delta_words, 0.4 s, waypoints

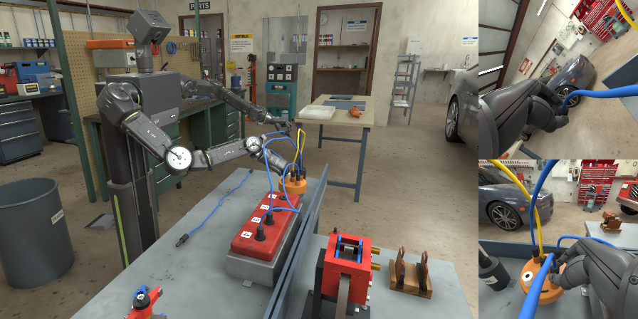R 181 492 1177, 35 78 52, 81 3 -58, 3, tips 13 29 104, 13 53 105, 5 37 53, -8 35 48, -18 35 43. L 248 431 1569, 51 86 4, -85 50 16, 11, tips 13 -26 104, 20 -49 106, 6 -50 104, -8 -36 47, -18 -35 43. Base. Camera 647, -1 35 94, 100 2 0

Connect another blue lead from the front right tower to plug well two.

R left 1 down 8 tipaway 0 close 3t502518493i503483493m500500500r500500500l500500500 L right 0 close 11t502488496i499507498m500504498r500500500l501501501 B500500500
